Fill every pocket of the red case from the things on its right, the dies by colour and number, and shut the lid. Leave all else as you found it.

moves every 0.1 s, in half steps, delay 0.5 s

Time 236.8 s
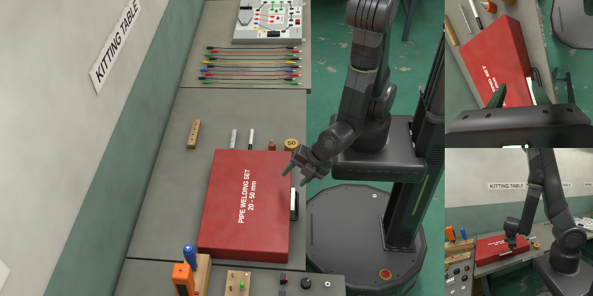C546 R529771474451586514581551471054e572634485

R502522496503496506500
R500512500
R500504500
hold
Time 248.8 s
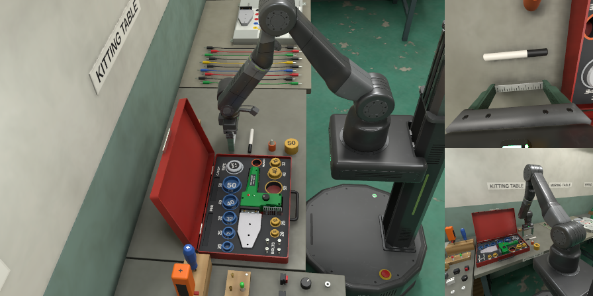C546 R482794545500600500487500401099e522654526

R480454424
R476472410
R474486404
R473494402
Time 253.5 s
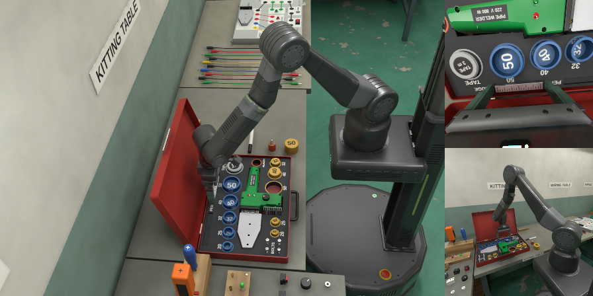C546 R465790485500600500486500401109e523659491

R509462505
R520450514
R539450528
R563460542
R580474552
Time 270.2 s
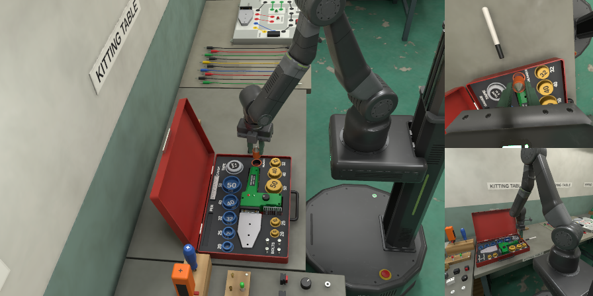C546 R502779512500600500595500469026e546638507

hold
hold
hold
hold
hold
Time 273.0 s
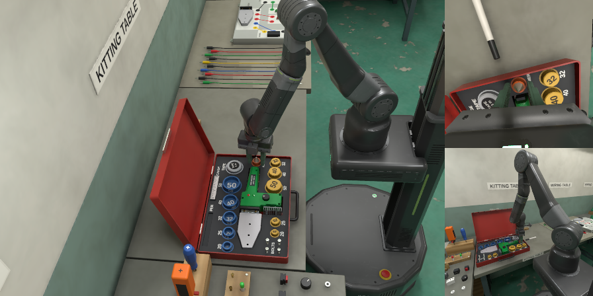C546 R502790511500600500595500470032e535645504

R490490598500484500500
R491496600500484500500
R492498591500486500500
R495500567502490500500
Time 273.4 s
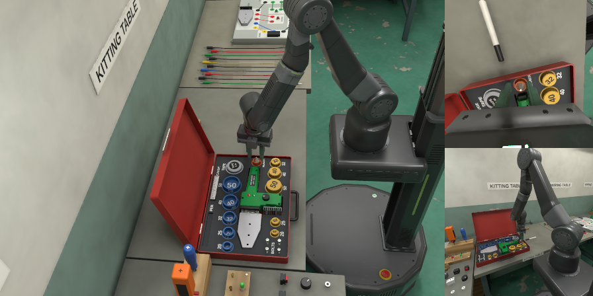C546 R501785515500600500596500472032e539642506

R498500542502494502500
R498498520502496502500
R501498508
hold
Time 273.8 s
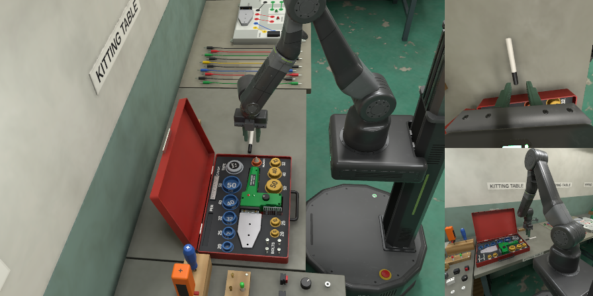C546 R499783535500600500598500482032e538642518

R502500500500500500500
hold
hold
R502506500
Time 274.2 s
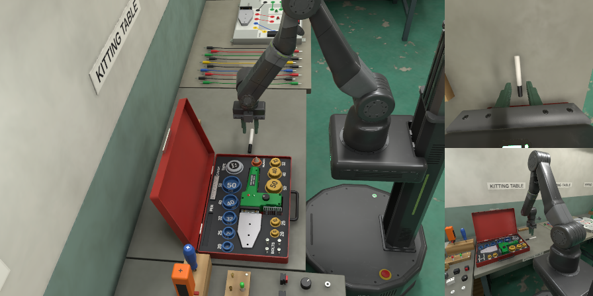C546 R498783543500600500599500487032e537642525

R500514500
R500526498
R500534498
R502536498
R502534500
R502528500
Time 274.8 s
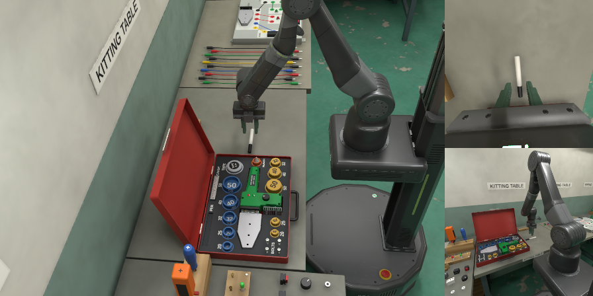C546 R498784543500600500599500487032e536643525

R500520500
R502510500
hold
hold
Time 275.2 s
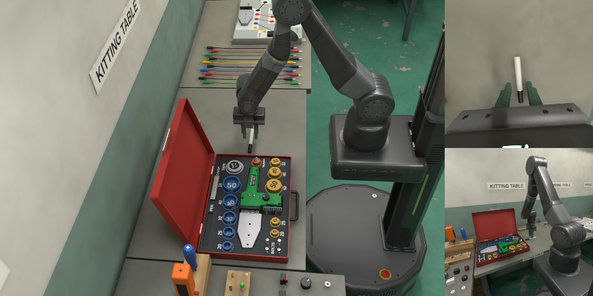C546 R498791543500600500599500487032e530647525

hold
R502498500500500500476
hold
hold
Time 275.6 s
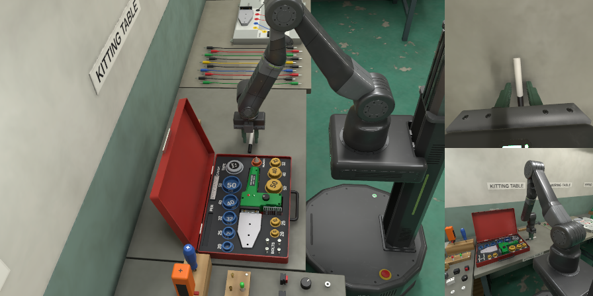C546 R498796543500600500599500487032e526651525

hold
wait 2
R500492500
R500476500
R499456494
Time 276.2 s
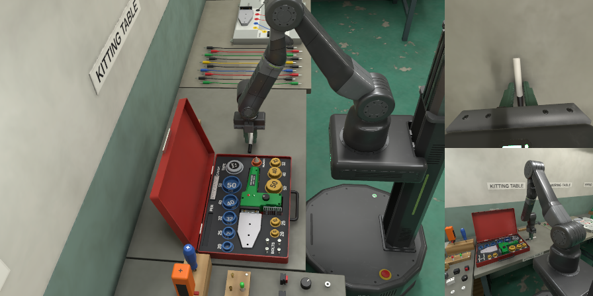C546 R498796543500600500599500487012e526650525

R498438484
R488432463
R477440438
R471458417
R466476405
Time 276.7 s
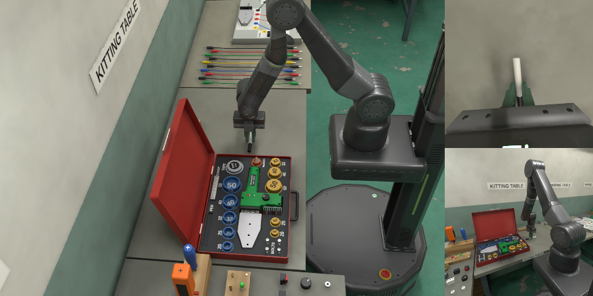C546 R498793543500600500599500487012e528649525

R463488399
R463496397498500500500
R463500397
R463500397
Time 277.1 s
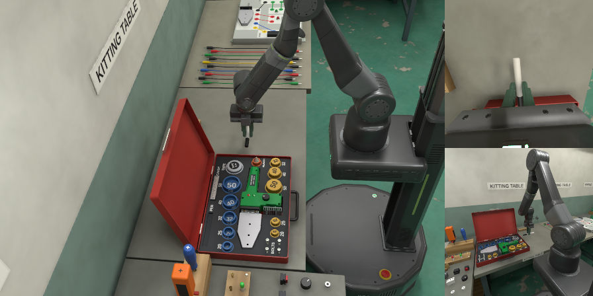C546 R495780535500600501599500487013e538641520

R463498399
R463498399
R463498399
R463498399
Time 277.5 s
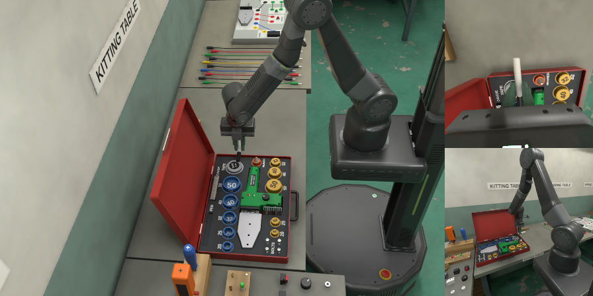C546 R487777514500600501599500487012e539642509

R463500399
R463500399
R463500399
R463504401
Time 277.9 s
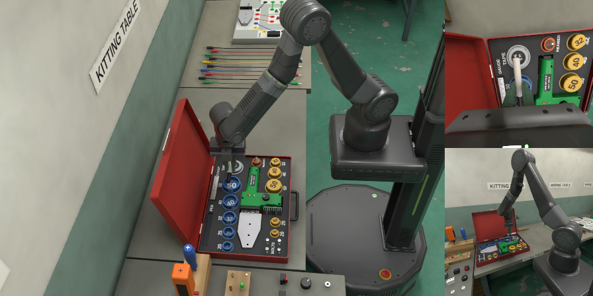C546 R478777491500600501599500487012e536646497

R466514409
R471526421
R480532444
R491534473
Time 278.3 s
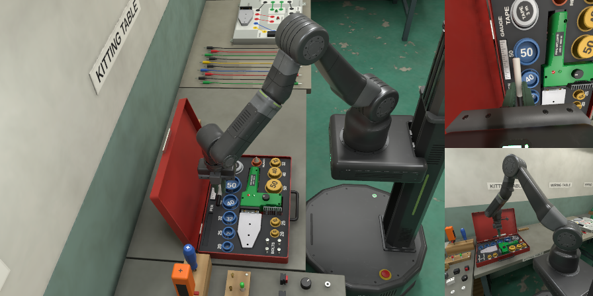C546 R470777469500600501599500487012e533653486

R499524492
R502510500
hold
hold
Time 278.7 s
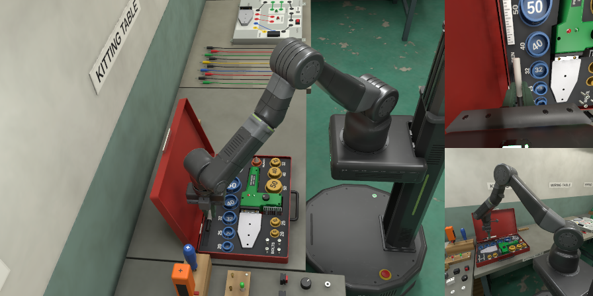C546 R462781449500600501599500487012e528662475

hold
hold
R500496504
hold
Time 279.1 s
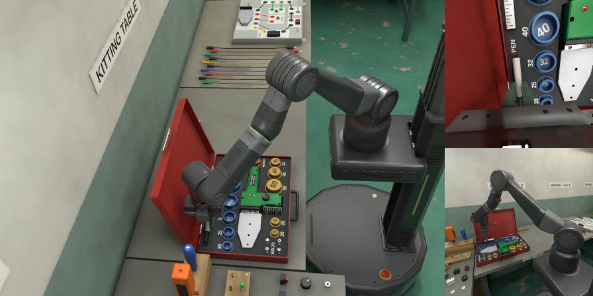C546 R461786445500600500599500487012e526667471

hold
hold
hold
hold
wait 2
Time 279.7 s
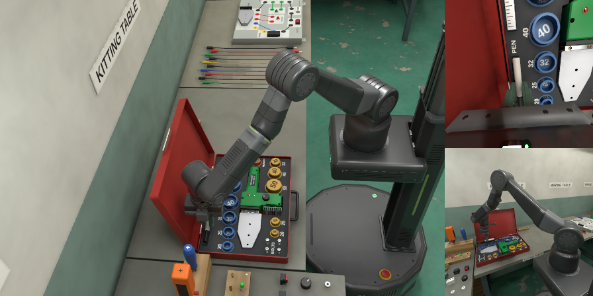C546 R461786445500600500599500487012e526667472

hold
R504506502
R504514502
R502516500
R502514500
R502510502
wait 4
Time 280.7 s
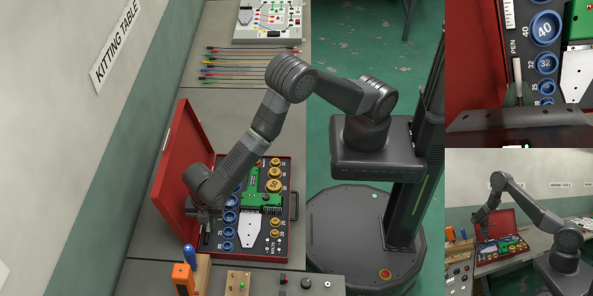C546 R461789445500600500599500487012e525668471

R502498502500500500510
R502498502500500500504
R502496502
R502484502
R498466502
R502440504
R507416507
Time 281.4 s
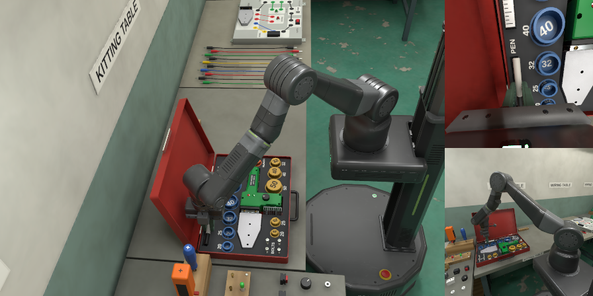C546 R461790445500600500599500487012e525669471

R511402513
R514394517
R514392521
R517392524
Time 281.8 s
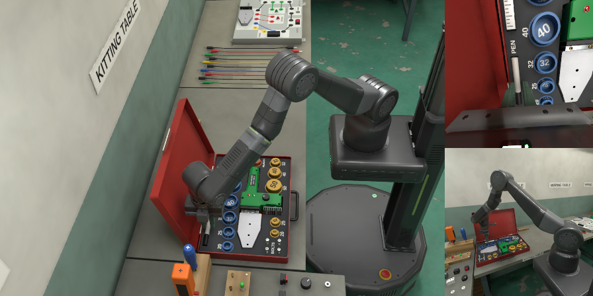C546 R461785445500600500599500487016e526667472

R519392526
R519392526
R519394526
R517394528
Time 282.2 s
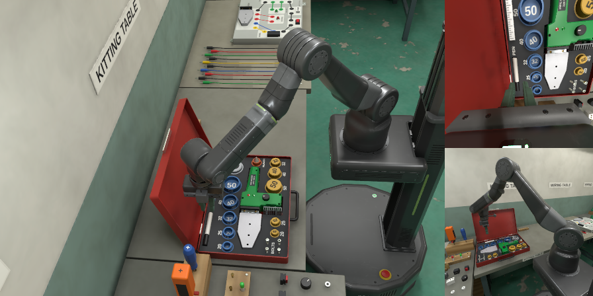C546 R463764448500600500599500487016e534656478

R508396533500500498500
R492400537
R466418544500502496500
R443438548
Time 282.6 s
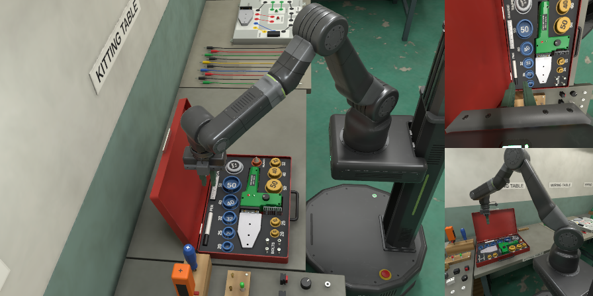C546 R467741453500600500599500487016e544645486

R423464550499500494500
R413484550499500494500
R412496546499500494500
R422500539
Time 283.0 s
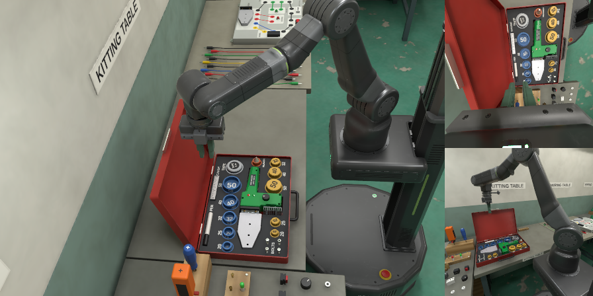C546 R466719460500600500599500487016e550639493

R445502528500500498500
R468500518
R485498510
R494498505
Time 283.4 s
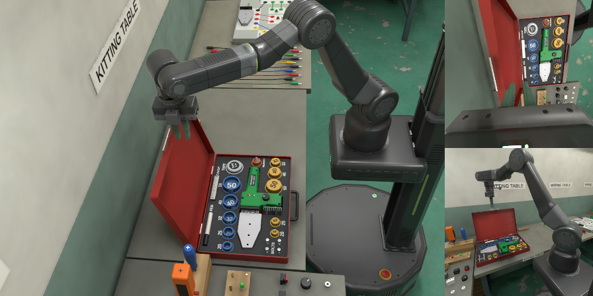C546 R449712471505600499599495486016e538645494

hold
hold
hold
R506508501500500500516
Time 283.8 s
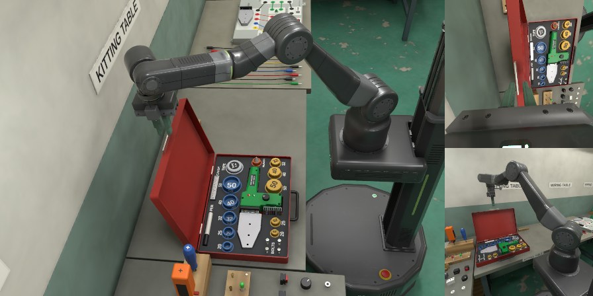C546 R438712476507600499599493486016e526655494

R508518501
R508526501
R510530501
R510528501
R510518501
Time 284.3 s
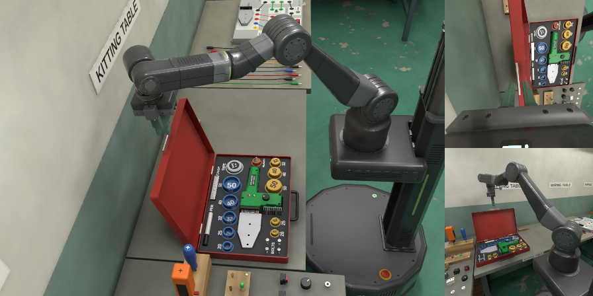C546 R437712476507600499599493486016e525656494

R514508501500500502500
R524498499
R534492498501500506500
R546490495501500508500
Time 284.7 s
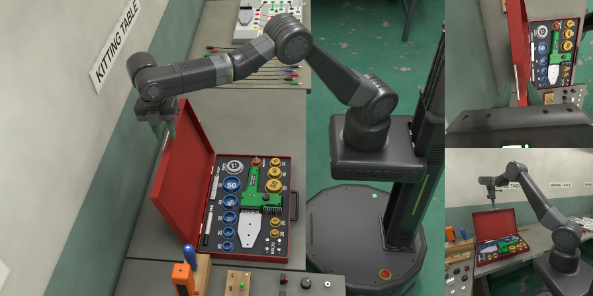C546 R439718476507600499599493486032e526655494

R562488493501500510500
R572488492501500514500
R578490492502500518500
R580496492502500520500
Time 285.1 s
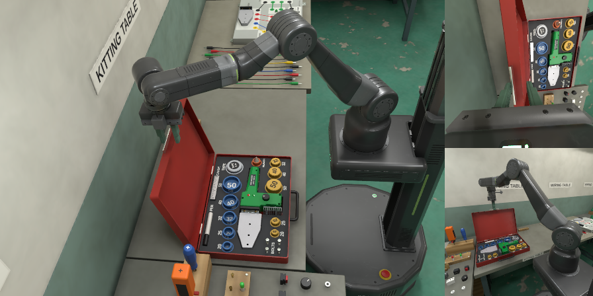C546 R442721476506600499599494486032e529652495

R580502492502500522500
R578506492505500524500
R578510492505500528500
R576514492503500530500
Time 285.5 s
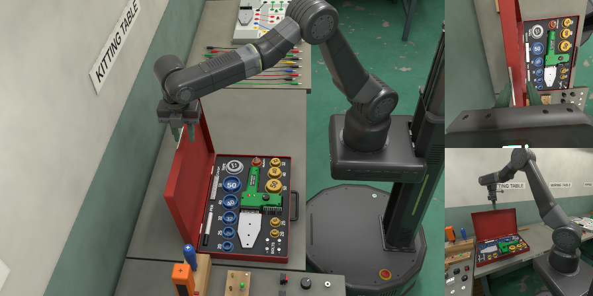C546 R453719474498600500599502486032e543642497

R572516492503500532500
R568522493506500534500
R570530493503500528500
R570536493502500520500
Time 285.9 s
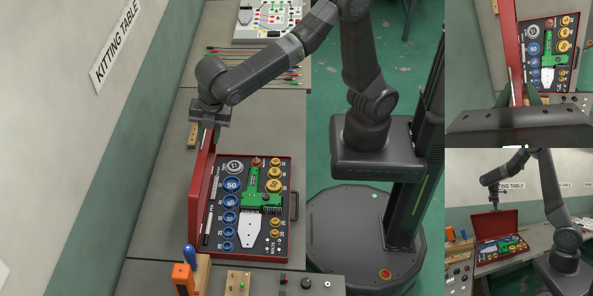C546 R470719472481598503597519487032e563632501

R568542493502500516500
R564546493502500516500
R560550494501500514500
R558554494501500514500
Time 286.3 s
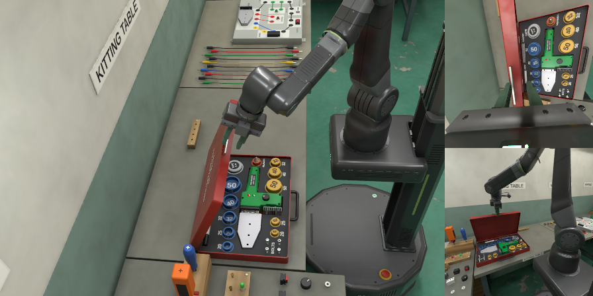C546 R485723470458590506590543488032e579627507

R554558494501500512500
R550562495501500510500
R546566495501500510500
R540568496501502510500
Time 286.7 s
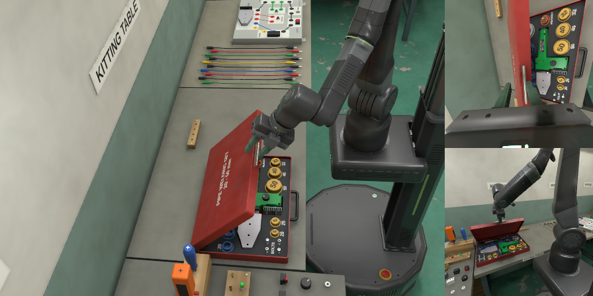C546 R500732468445583508582556489032e586626509

R536570498501502508500
R532574499501500508500
R526576499501500506500
R520576498500502504500
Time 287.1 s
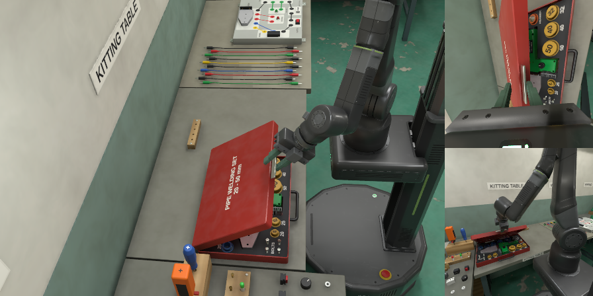C546 R512745466437577508577563490032e583627503

R512570499500502504500
R508560501500500504500
R504542502500500504500
R500526502
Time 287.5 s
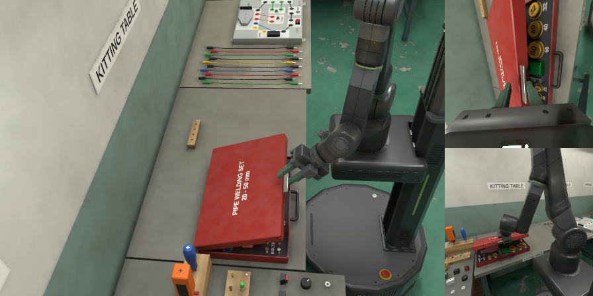C546 R521760465432573509572569491032e575633486

R498514502
R498506502
R498504502
R498504502
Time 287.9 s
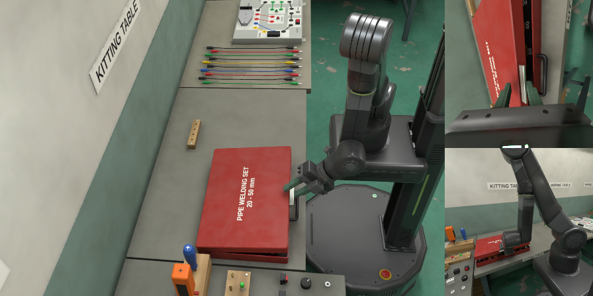C546 R525776464430571509570571491032e565644468

R498504502
R498504502500500502500
R498504502
R498502502
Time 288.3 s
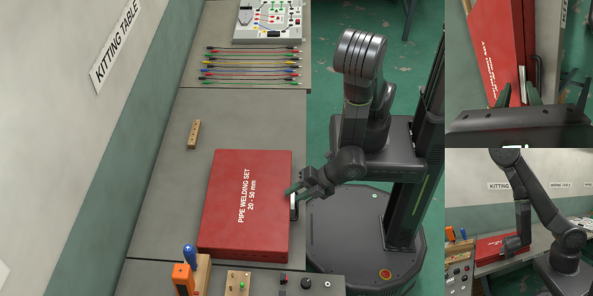C546 R526780464429570509570571491032e562649463

R498504502
R498506502
hold
hold
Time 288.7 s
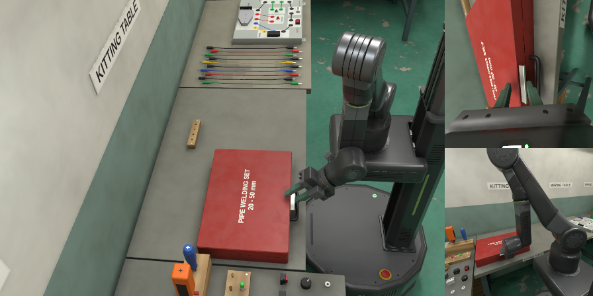C546 R526781464429570509569571490033e561650461

hold
hold
hold
R500500500
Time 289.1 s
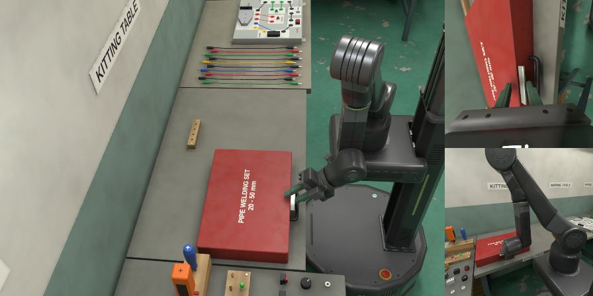C546 R526782464429570510569572491032e560651460

hold
R500500502
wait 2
R510490501500500500540
R520480500500500500540
R532462499500500496540
R538446500499500490540
R535432504498500480540
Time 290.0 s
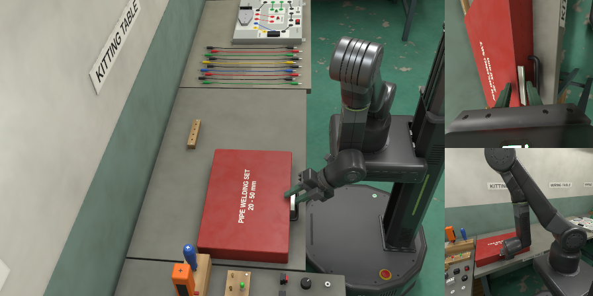C546 R526783464429570510569572491032e560652460

R525428509497500470540
R517430512494500466538
R513434513495500468500
R511442511497500470500
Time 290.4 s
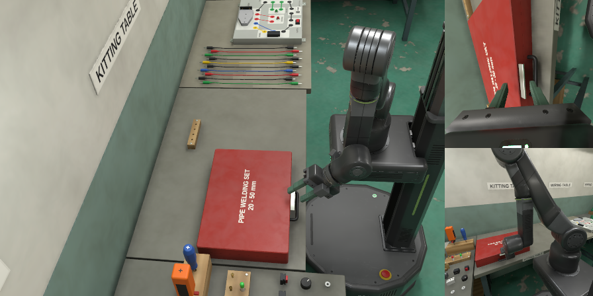C546 R530777464430571510571570491057e567647463

R513450511497500474500
R511464509500502480500
R507476507501502486500
R502488504499500492500
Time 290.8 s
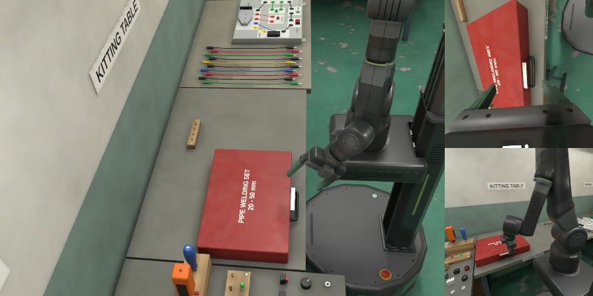C546 R536761465447585507584553489109e583630489

hold
hold
hold
hold
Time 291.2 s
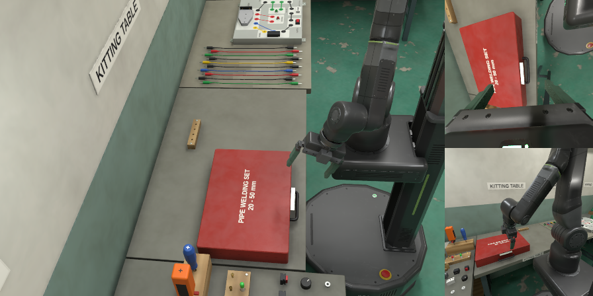C546 R538752467463593505592537487110e591625509

hold
hold
hold
hold
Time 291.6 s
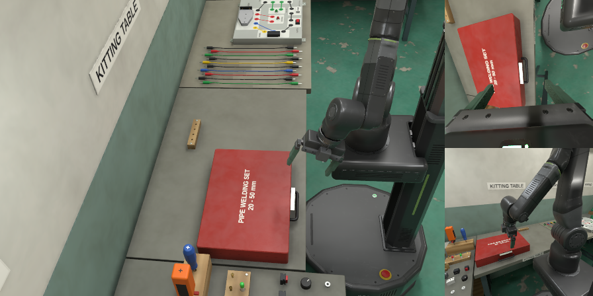C546 R538751467465594504593535487110e592625512

hold
hold
hold
hold
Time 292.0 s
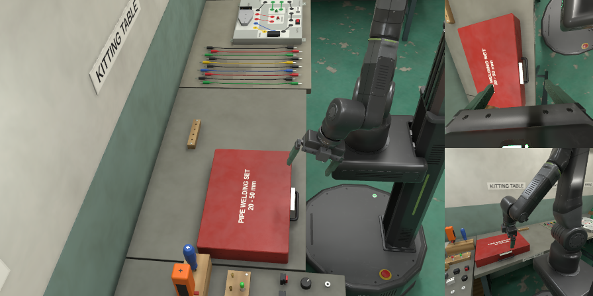C546 R538751467465594504593535487110e592625512

hold
hold
hold
hold
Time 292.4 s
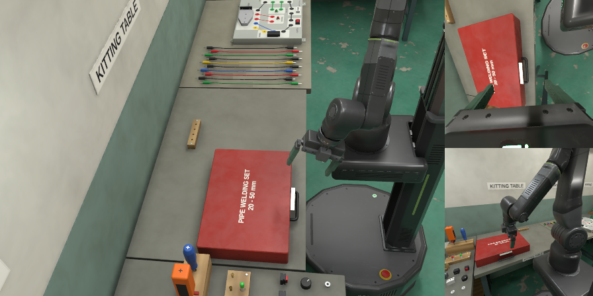C546 R538751467465594505593535487110e592625512

done
